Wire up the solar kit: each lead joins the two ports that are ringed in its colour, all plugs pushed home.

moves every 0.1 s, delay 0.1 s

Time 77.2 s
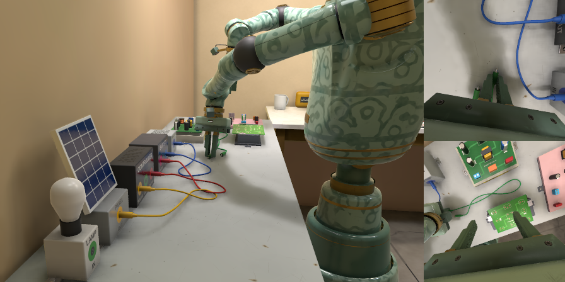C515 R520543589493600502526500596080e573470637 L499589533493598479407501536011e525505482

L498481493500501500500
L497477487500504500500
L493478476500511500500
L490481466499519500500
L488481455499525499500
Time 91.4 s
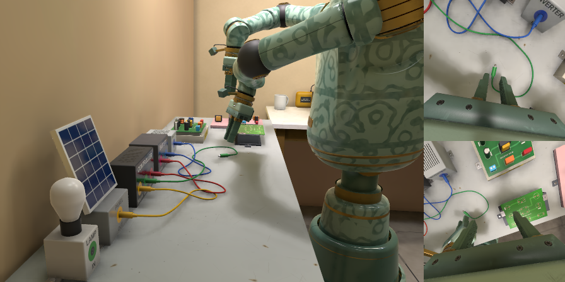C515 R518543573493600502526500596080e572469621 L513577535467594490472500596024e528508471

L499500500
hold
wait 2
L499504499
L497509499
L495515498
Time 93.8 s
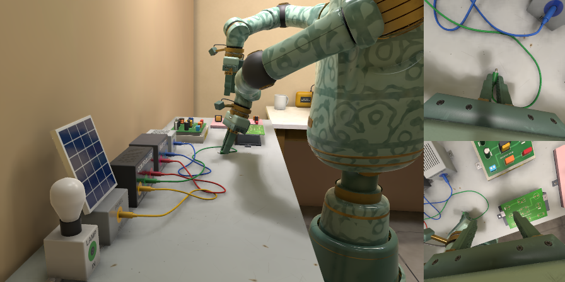C515 R518543574493600502526500596080e572469622 L511583534464593490472499596011e529513470

L494462480498501506500
L492457472497502507500
L489455463497503508500
L487456456497504507500
L485466450497504505500
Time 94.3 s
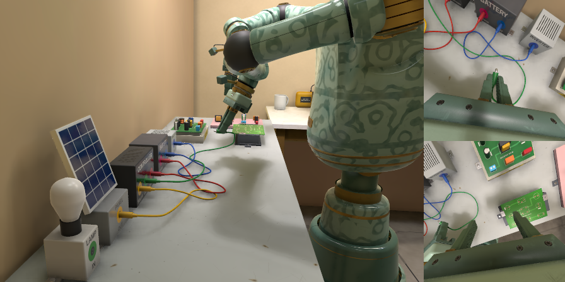C515 R518543574493600502526500596080e572469622 L506560518452587490478499598011e516500454

L484477444498504503500
L484489440499503500500
L484497438499503498500
L484502438500503498500
L485504438500504498500
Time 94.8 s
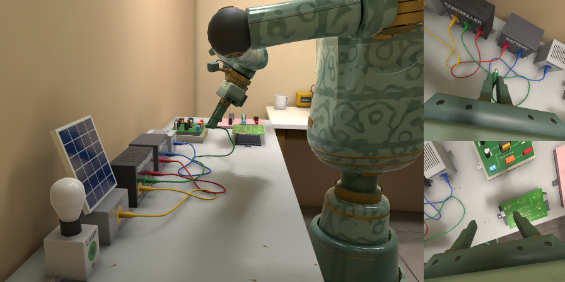C515 R518543573493600502526500596080e572470622 L498555487450587493485499599011e510494421

L485504438500504498500
L484503438500503498500
L484503439500503498500
L485503439500504499500
L485502440500504499500
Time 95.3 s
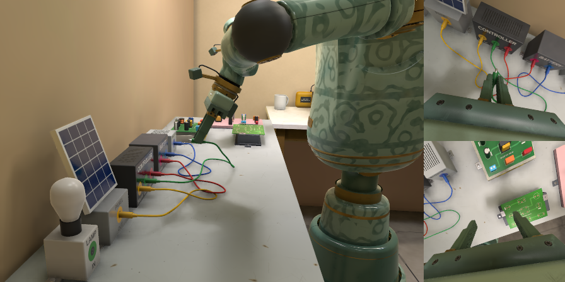C515 R518543573493600502526500596080e572470622 L490557453453588497492499600011e524495384

L484502440500503498500
L484503439500503498500
L484503439500504499500
L484505439500505499500
L484507440500505498500
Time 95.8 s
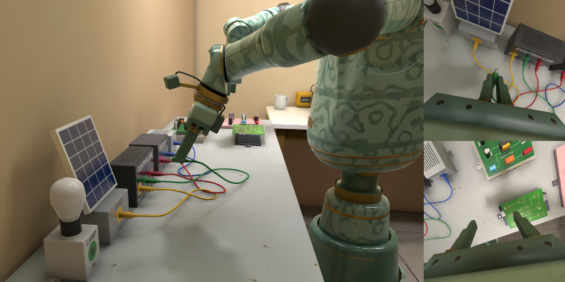C515 R518543573493600502526500596080e572469622 L482559420456590500500499600011e546491363

L484512441499504498500
L485518442499503498500
L486525444499503497500
L487529447499503496500e500501500
L488529454499504496500
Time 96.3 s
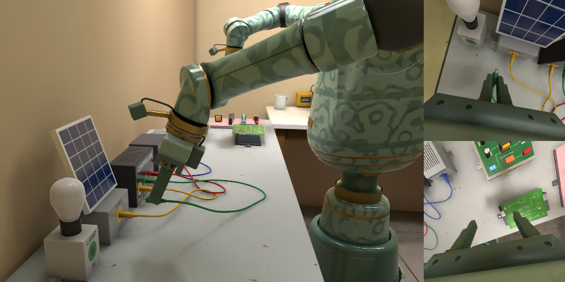C515 R518543573493600502526500596080e572470622 L475570389462593503506500600011e554490358

L487526462499503496500
L487522476
L486517489
L489511497
L493506500500501500500
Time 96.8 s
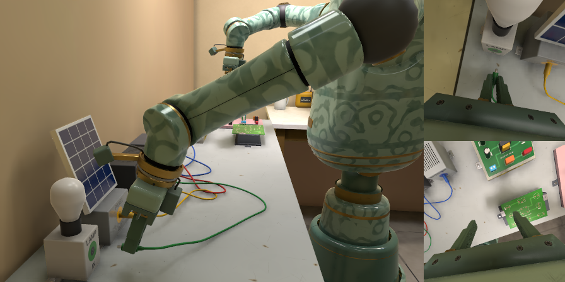C515 R518543573493600502526500596080e572470622 L468581377466594503508500600011e548494362

L497502501
hold
hold
hold
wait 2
L495498498
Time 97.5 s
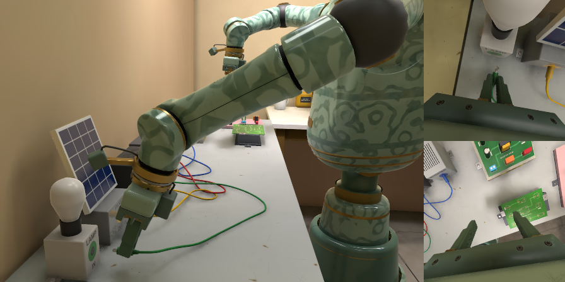C515 R518543573493600502526500596080e572470622 L467582377466594504509499600011e547495362

L490497496499500501500
L487497495
L486497496
L487498498
L488499500
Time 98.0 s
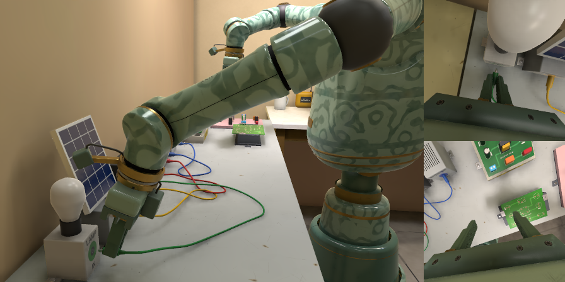C515 R518543573493600502526500596080e572470622 L460581375466594503509500600011e543496365

L487499501500500501500
L486499501500500502500
L484498502
L482498502500499504500
L484498501
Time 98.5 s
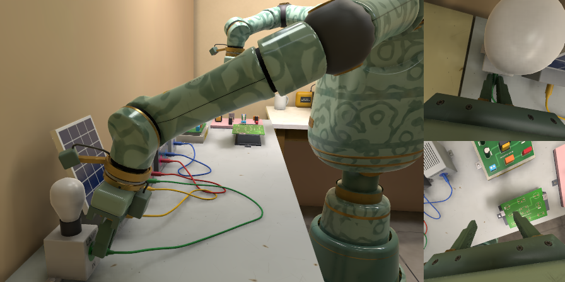C515 R519543573493600502526500596080e572470621 L457581375467594503509500600011e539498369

L483498501
hold
hold
hold
hold
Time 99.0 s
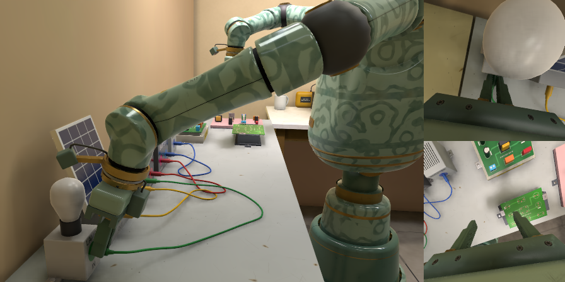C515 R519543573493600502526500596080e572470621 L457581375468595503509501600011e539498369

L492498501
L498499500501500505514
L500499501
hold
hold
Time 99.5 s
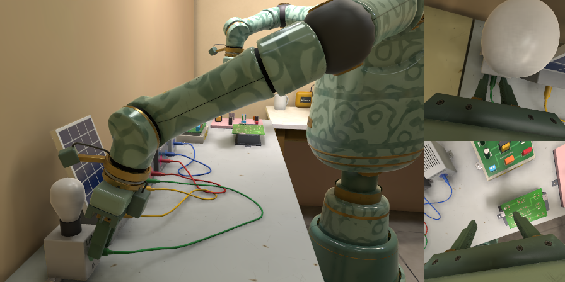C515 R518543574493600502527500596080e572470622 L456580376464593503509500600025e540497367

L500499500
L502495499
L506488499500500500540
L513477499500500500540
L521468498500500499540
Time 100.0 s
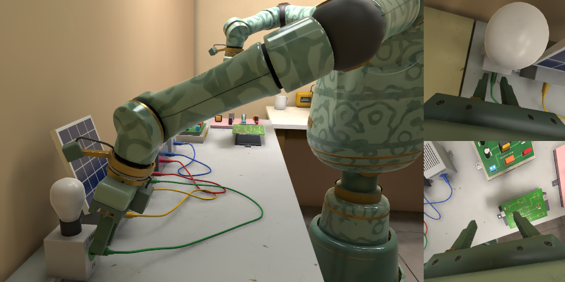C515 R518543573493600502526500596080e572470622 L459575375464593503509500600058e544494364

L532463496499500494522
L542461495499500488500
L544463496499500487500
L539469497499500489500
L529477497500500491500
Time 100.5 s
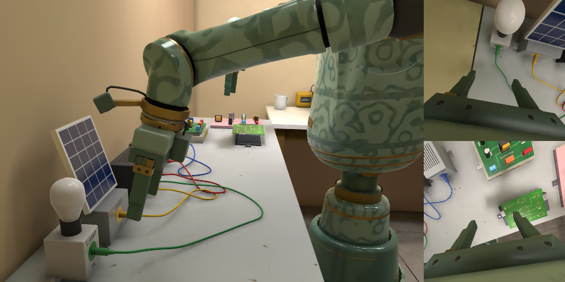C515 R518543573493600502526500596080e572470622 L479556373479598501509501600080e558485355

L521483497500500493500
L513490499500500495500
L508494499
L504497500
hold
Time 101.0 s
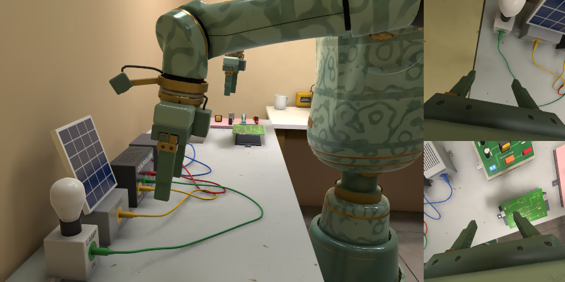C515 R518543573493600502526500596080e572470622 L486551373485599501509500600080e562484354

hold
hold
hold
hold
hold
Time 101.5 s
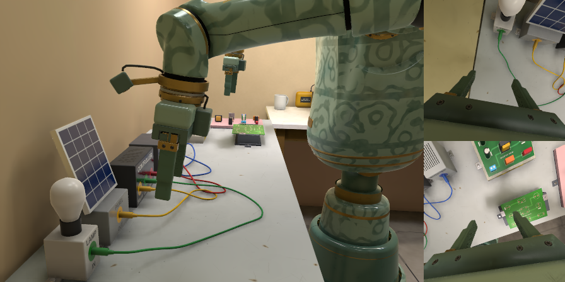C515 R518543573493600502526500596080e572470622 L486551373486599501509500600080e562484354

hold
hold
hold
hold
hold
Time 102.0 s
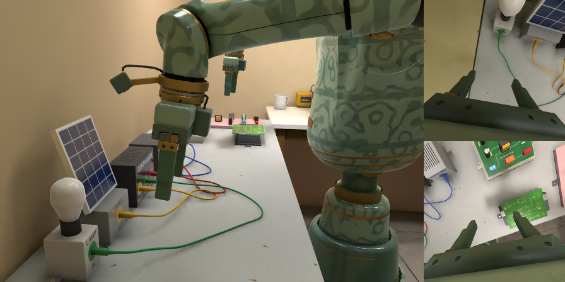C515 R518543573493600502526500596080e572470622 L486551373486599501509500600080e562484354

done
